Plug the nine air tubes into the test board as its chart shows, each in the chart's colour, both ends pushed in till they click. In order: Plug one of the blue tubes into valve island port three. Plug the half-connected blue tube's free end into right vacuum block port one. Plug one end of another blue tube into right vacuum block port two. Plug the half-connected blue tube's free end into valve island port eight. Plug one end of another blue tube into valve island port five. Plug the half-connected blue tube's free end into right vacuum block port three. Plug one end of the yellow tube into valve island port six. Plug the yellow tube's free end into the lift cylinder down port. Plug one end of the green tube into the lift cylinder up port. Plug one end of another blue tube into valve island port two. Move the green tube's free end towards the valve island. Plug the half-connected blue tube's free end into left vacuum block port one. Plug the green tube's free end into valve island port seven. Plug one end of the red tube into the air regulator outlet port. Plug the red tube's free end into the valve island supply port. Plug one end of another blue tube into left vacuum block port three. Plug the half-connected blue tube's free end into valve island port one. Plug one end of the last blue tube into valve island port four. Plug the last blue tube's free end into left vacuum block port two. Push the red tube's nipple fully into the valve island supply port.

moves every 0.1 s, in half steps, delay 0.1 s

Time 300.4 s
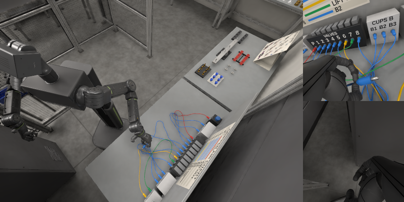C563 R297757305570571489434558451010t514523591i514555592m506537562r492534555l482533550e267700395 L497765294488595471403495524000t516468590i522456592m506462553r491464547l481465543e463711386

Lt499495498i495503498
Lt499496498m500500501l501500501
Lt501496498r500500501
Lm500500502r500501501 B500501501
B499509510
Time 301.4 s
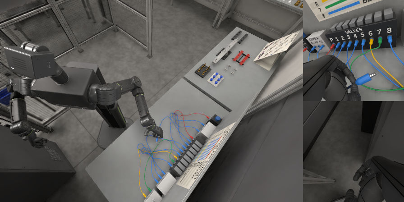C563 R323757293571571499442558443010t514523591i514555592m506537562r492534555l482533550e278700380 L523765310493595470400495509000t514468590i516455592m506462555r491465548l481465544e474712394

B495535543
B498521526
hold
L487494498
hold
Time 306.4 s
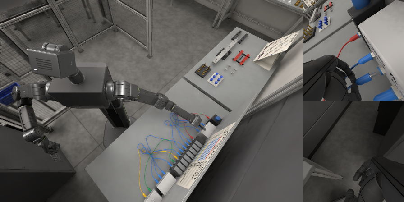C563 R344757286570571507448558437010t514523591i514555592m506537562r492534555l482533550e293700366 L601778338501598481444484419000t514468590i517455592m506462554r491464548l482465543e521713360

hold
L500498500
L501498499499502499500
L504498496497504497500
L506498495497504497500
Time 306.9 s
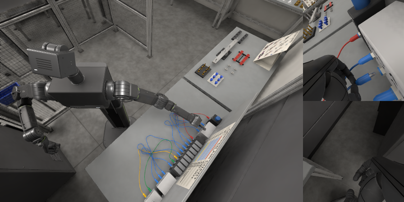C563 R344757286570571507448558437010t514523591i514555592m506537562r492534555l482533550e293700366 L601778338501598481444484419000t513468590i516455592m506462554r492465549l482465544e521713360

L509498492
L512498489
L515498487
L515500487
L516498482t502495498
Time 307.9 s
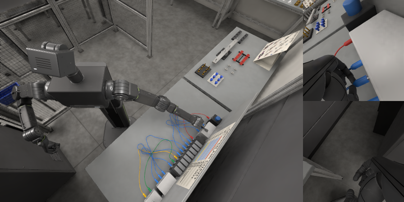C563 R344756287571571507449558436010t514523591i514555592m506537562r492534555l482533550e293700366 L605778335501598480443484420000t510468590i515454592m506462554r492464548l481465543e524710353

hold
hold
L509500483t506489494i502511493
L511500482t507484490i503516489
L511500479i504517488
L511500482t507484490
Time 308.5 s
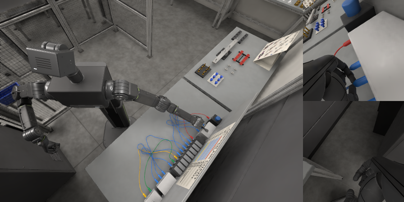C563 R344756287571571507448558437010t514523591i514555592m506537562r492534555l482533550e293700366 L606778334502598480443484420000t510466590i516454592m506462553r492464547l481465543e524709351

hold
hold
hold
hold
L505498490t507486491i503515490
L499498496t506495496i501507495m500501504r500500502l501500502
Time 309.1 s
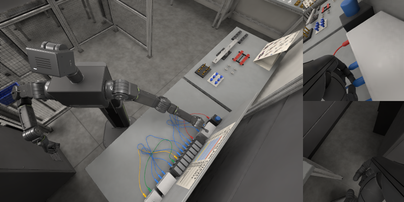C563 R344756287571570507449558436010t514523591i514555592m506537562r492534555l482533550e293700366 L606778334502598480443484419000t509466590i516454592m506462553r492464547l481465543e525709350

L493498498t505504500i500497499m499500505r500503505l501502504
L492494500t504508501i499493500m499501506r500501504l500501504
L492486500t505508501i499493500m500500503
L490476504500502500500t503506501i499495500m500500502r500500502l500500501
L482458513500504500500t501502500i500498500m500500502l501500501
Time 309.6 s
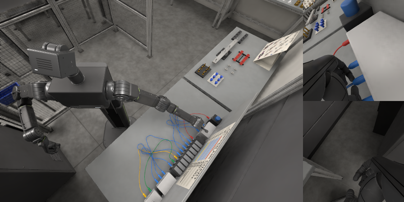C563 R344757286570571507448558437010t514523591i514555592m506537562r492534555l482533550e293700366 L605777333502598480442484420004t514472590i515448592m505463559r492466552l481467547e523711354

L473444524500508500500t500502500i500498500m500500502r500500502l501500501
L455432543500516500500t499507501i499494500m500500502r500500502l500500501e469506606
L439428564500522500500m500500502l500500501e463486641
L420430581500528500500t499505500l500500501e452468665
L409432593500532500500r500500501e443448670
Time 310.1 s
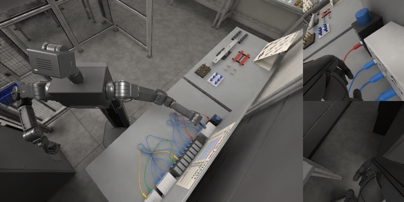C563 R344757286570571507448558437010t514523591i514555592m506537562r492534555l482533550e293700366 L599767339501598480437485424015t514480591i514441592m505463562r492466555l482467549e519712370

L402438597500534503500l500500501e433438661
L399442600500534503500
L399446600500534503500e398458622
L405452594500532503500
L430466569501524501500
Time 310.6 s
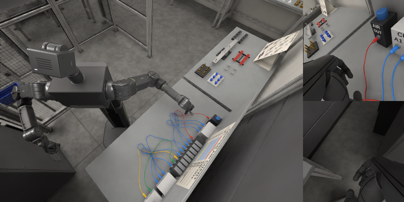C563 R344756286570571507448558437010t514523591i514555592m506537562r492534555l482533550e293700366 L580754359496598480421485440017t514482591i514440592m505463562r492466555l482467550e504702402

hold
L485492513
hold
L500500500
hold
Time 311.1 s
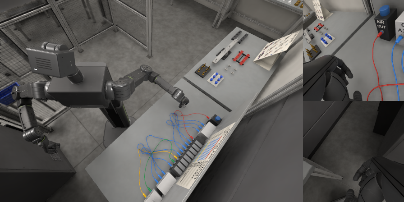C563 R344757286570571507448558437010t514523591i514555592m506537562r492534555l482533550e293700366 L571750367494598481415485449017t514482591i514440592m505463562r492466555l482467550e494699410

L504504478494496505500t501495500i501505500
L512512438485490513500
L521524400476484519500i501505500e561530442
L527534381472480523500t500498500e578518435
L529542374470478524500e584504432
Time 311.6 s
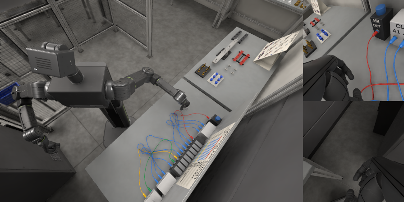C563 R344756286571571507448558437010t514523591i514555592m506537562r492534555l482533550e293700366 L572752360489596474419477447011t514477591i515445592m505463562r492466555l482467550e498702406

L530546375470478524500e583496430
L529552380470478524500t500500499i500503499m500500499r500500499e579494426
L530556384469478523500i499500500m500500499r500501500e566506418
L532564393471478521500t500499499i500502499r500501500
L533568400471480518500t500499500i500499500m500500501r500500501
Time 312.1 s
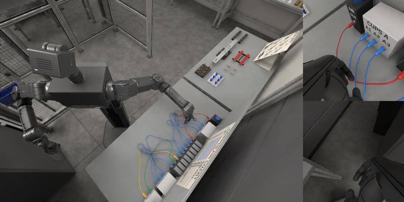C563 R344756286570571507448558437010t514523591i514555592m506537562r492534555l482533550e293700366 L578762334479586453434452443008t514476590i515447591m505463562r492466555l482467550e515702391

L530568417475482514500
L520560433480486510500
L511550450
L503540462494496503500
L498528474
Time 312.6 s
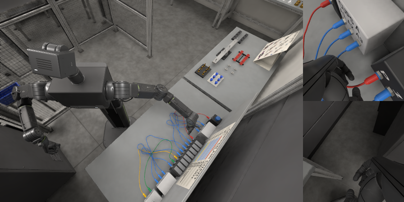C563 R344757286570571507448558437010t514523591i514555592m506537562r492534555l482533550e293700366 L583774316476574437446436445008t514475590i515446591m505464563r492466556l482467550e520709374

hold
L497506494
hold
Lt500496500i500505500
hold
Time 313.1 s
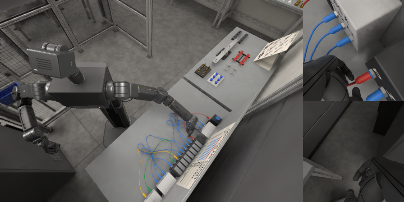C563 R344757286570571507448558437010t514523591i514555592m506537562r492534555l482533550e293700366 L583778313477573436447435445008t514475590i515446591m505464563r492466556l482467550e520710370

Lt500496500
Li500505500
hold
Lt500498500i500505500
Lt500497500i501505499
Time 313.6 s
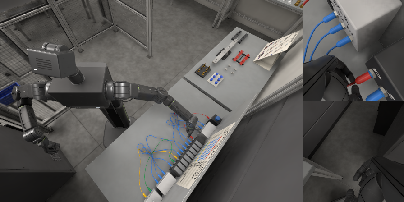C563 R344757286570571507448558437010t514523591i514555592m506537562r492534555l482533550e293700366 L583778313477573436447435445000t514471590i515453592m505464563r492466556l482467550e520710370

Lt500497500i501505499
Lt500496500i501505499
Lt500496500
Lt500500499i500501499
Lt500496498i500504497m500500499r500500499
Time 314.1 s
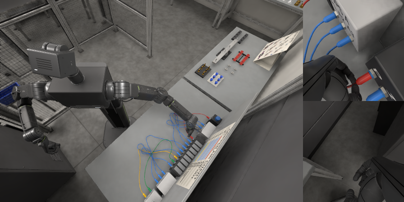C563 R344757286570571507448558437010t514523591i514555592m506537562r492534555l482533550e293700366 L583778313477573436447435445000t514469591i516456593m505464563r492466556l482467550e520710370

Lt501495497i501506496m500500497r500500497l501500498
hold
Lm500500497
Lm500500497r500500498l500500498
Lr500500498
Lm500500497r500500498l500500498
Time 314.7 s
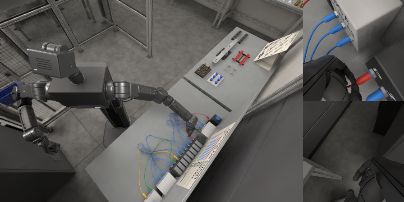C563 R344757286570571507448558437010t514523591i514555592m506537562r492534555l482533550e293700366 L583778313477573436447435445000t515469591i516456592m505463559r492466553l482467548e520710370

Lr500500498l500500498
hold
L500498497m500499499r500499498l500499499
L505498493l500499499
L509498489
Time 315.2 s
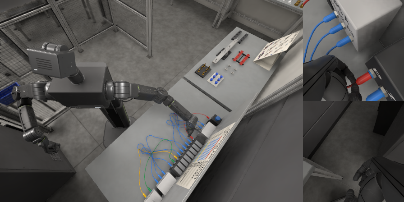C563 R344757286570571507448558437010t514523591i514555592m506537562r492534555l482533550e293700366 L583778313477573436447435445000t515469591i516456592m505463555r492466550l482466545e520710370

L512498486t501494497m500500499r500499499
L512498484t501493497i501507496l500500499
Li501508495m500500498r500499499
Lt502492496i502509495r499499499l500499499
Lt502491496i501510494r499499499
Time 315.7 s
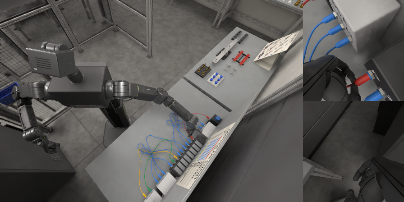C563 R344756287571571507449558436010t514523591i514555592m506537562r492534555l482533550e293700366 L584778312477573436447435445000t513468590i518456592m505462554r492465548l482466544e521710367

L509496486
hold
Lr500500499
L503498492t503495497i501505496m500500502r500501501l500501501
L499498496t503503500i500496499m500501506r500501504l500501503
L496498501t503508501i499490499m500500507r500502507l500501504
L493494507t503509502i499490500l501502505
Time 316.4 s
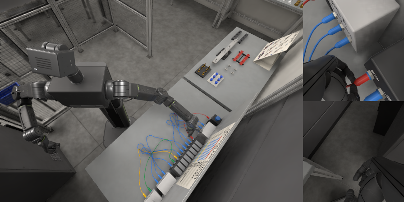C563 R344756287571571507448558437010t514523591i514555592m506537562r492534555l482533550e293700366 L584778312477573436447435445000t512468590i516454592m505463555r491465549l481466544e521710368

L491488519t501507501i498492500m500500504r500500503l501501504
L490476533t500502500i499498500r500500502
L485460552t499506500i499495500
L477444567t499505500
L466434585e468474596
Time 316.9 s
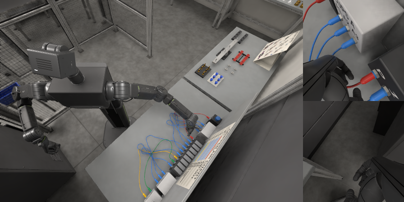C563 R344757286570571507448558437010t514523591i514555592m506537562r492534555l482533550e293700366 L583775316477573436447436445012t514478591i514443592m505463562r491466555l482467550e519709374

L460430599
L456432613
L456436621
L457440625
L460444628
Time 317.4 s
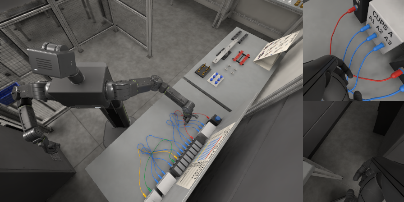C563 R344757286570571507448558437010t514523591i514555592m506537562r492534555l482533550e293700366 L575762336477574436447436445018t514482591i514440592m505463562r491466555l482467550e510704394

L461448630
L464452624e433462569
L473466589e452468549
L483480550
hold
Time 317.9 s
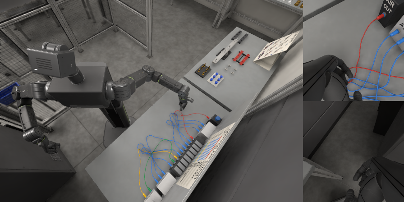C563 R344756286570571507448558437010t514523591i514555592m506537562r492534555l482533550e293700366 L568752361477573436447436445018t514482591i514440592m505463562r491466555l482467550e497698409

hold
hold
hold
L500500500
hold
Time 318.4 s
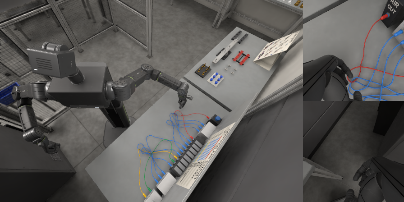C563 R344756286570571507448558437010t514523591i514555592m506537562r492534555l482533550e293700366 L567751363477573436447435445018t514482591i514440592m505463562r491466555l482467550e496697411

hold
hold
hold
hold
hold
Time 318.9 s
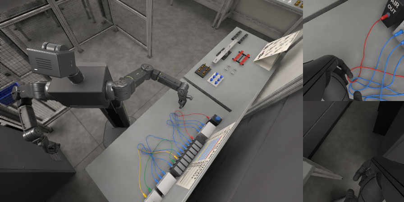C563 R344756286570571507448558437010t514523591i514555592m506537562r492534555l482533550e293700366 L567751363477573436447435445018t514482591i514440592m505463562r491466555l482467550e496697411

hold
hold
hold
hold
hold
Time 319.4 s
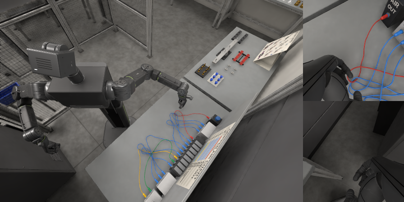C563 R344756286570571507448558437010t514523591i514555592m506537562r492534555l482533550e293700366 L567751363477573436447435445018t514482591i514440592m505463562r491466555l482467550e496697411

done
